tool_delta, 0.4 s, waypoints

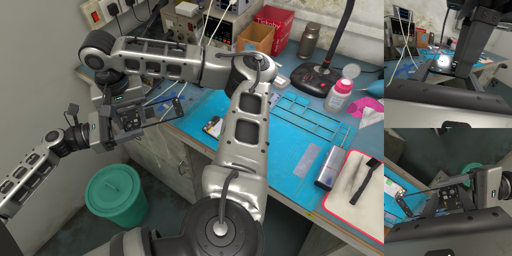R -200 465 391, 0 100 0, -96 0 -27, 49. L -197 490 411, 96 0 28, 28 0 -96, 73. Camera 1353, -8 79 61, 100 9 0

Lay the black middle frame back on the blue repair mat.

R495469488500500500500 L499500500500500500490
